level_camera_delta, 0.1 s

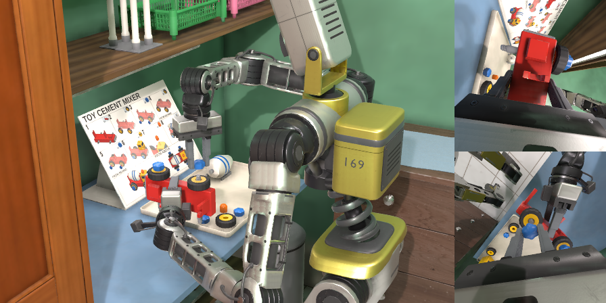R -80 666 1532, 0 100 0, -91 0 -41, 29. L -143 765 1557, 1 0 100, 0 -100 0, 70. Base. Camera 913, -1 38 92, 100 1 0

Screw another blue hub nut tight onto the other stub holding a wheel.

R499505496500497500472 L500499500500500500490 B500500500
